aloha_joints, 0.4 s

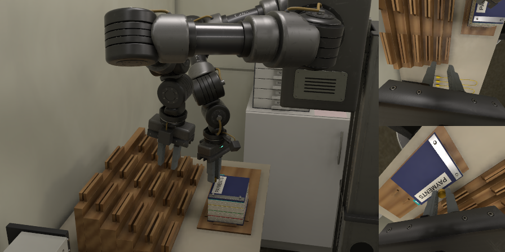R joints 77 -9 -121 105 -65 -20 -132, 318 5 127, 0 0 -100, 42 91 0, 19. L joints 97 31 -118 131 -64 -20 87, 408 195 259, 13 -8 -99, -98 15 -14, 28. Torso joints 924. Base. Camera 101 1290 830, 21 -90 -38, -98 -22 0
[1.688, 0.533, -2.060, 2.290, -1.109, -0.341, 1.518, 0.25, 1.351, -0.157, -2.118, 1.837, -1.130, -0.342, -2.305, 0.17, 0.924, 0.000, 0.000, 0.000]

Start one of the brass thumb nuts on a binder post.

[1.693, 0.532, -2.058, 2.292, -1.110, -0.336, 1.521, 0.25, 1.352, -0.257, -2.115, 1.713, -1.112, -0.282, -2.616, 0.00, 0.922, 0.000, 0.000, 0.000]
